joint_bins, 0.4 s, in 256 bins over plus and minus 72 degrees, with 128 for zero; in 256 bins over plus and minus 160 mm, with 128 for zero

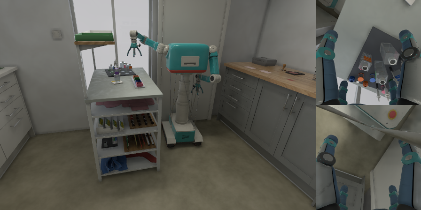R joints -34 7 -26 122 -6 -87 28, 131 -214 579, -1 0 -100, 98 -21 -1, 126, tips 0 -73 123, 72 0 123, 0 72 123, -72 0 123. L joints 94 48 79 125 67 104 17, 59 570 1058, 1 0 -100, -100 8 -1, 126, tips 0 73 123, 73 0 123, 0 -73 123, -73 0 123. Torso joints 390. Base. Camera -1876 575 1356, 90 -13 -42, -13 -99 2

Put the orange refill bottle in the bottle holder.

128 128 128 128 128 128 128 255 128 128 128 128 128 128 128 128 128 128 128 128 136 117 148 122 138 111 142 207 128 116 128 115 128 128 128 141 128 141 128 128 128 128 128 128
